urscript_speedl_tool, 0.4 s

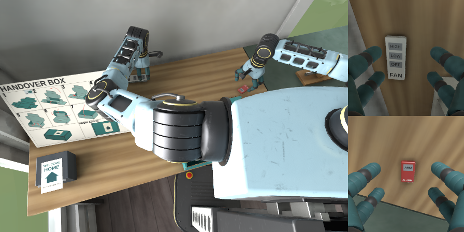R 347 718 510, 3 100 2, -63 0 78, 59, tips 19 -38 131, 19 38 131, -19 38 131, -19 -38 131. L -131 731 575, -4 100 8, 15 9 -99, 57, tips 19 37 131, 19 -37 131, -19 -37 131, -19 37 131. Base. Camera 1607, 2 91 42, 100 -2 0

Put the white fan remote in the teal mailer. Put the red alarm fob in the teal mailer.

speedl(in_tool([-0.067, 0.010, 0.145, -0.01, 0.00, 0.09]), a=5) # right
rq_move(150) # right
set_thumb([0.000, 0.014, 0.000]) # right
set_index([0.000, -0.012, -0.001]) # right
set_middle([0.000, -0.012, -0.001]) # right
set_ring([0.000, 0.012, -0.001]) # right
speedl(in_tool([-0.055, -0.041, 0.127, -0.01, 0.01, 0.03]), a=5) # left
rq_move(140) # left
set_thumb([0.000, -0.004, 0.000]) # left
set_index([0.000, -0.002, 0.000]) # left
set_middle([0.000, 0.000, 0.002]) # left
set_ring([0.000, -0.001, 0.000]) # left
set_base([0.000, 0.000, 0.000])
